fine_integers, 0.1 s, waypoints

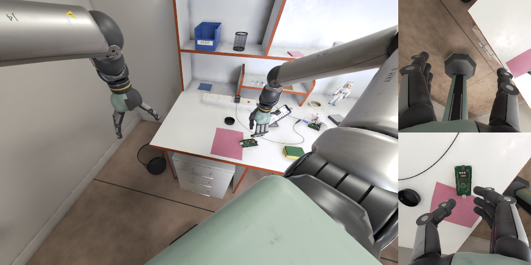R 384 -555 122, 1 0 -100, -95 31 -1, 34, tips 0 -26 145, 23 25 147, 0 26 147, -23 25 147. L 559 -37 292, 0 0 -100, 0 -100 0, 126, tips 0 76 145, 23 -74 147, 0 -74 147, -23 -74 147. Base. Camera 121 -45 650, 57 -35 -74, -52 -85 0
38388,-55455,12200,-18396,25430,-87,3414,0,-2633,14518,2303,2530,14684,0,2551,14684,-2303,2537,14679,55876,-3673,29167,-31395,11,21,12610,0,7570,14488,2303,-7406,14655,0,-7406,14655,-2303,-7406,14655,0,0,0

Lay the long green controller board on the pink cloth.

38498,-56077,9739,-17694,25913,-76,6975,0,-4553,14526,2303,4373,14688,0,4387,14691,-2303,4378,14684,55919,-3605,29090,-31406,8,10,12610,0,7574,14486,2303,-7405,14655,0,-7405,14655,-2303,-7405,14655,8,-41,-7
